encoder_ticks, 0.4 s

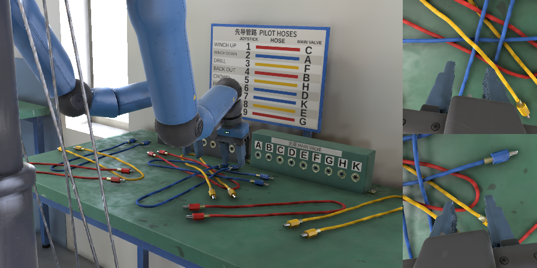R joints -9 15 87 -2 -87 8, 575 -146 89, 26 0 -97, 2 -100 0, 40. L joints -26 21 77 -5 -84 19, 574 -3 91, 26 -3 -96, -11 -99 0, 40. Torso joints 804. Base. Camera -568 -708 495, 83 49 -25, 51 -86 2
1944,2214,3039,2022,1061,2139,40,1756,2292,2926,1994,1089,2269,40,804,0,0,2048

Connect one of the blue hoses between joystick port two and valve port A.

1945,2212,3041,2023,1060,2139,40,1755,2291,2929,1993,1087,2270,40,803,49,22,2014
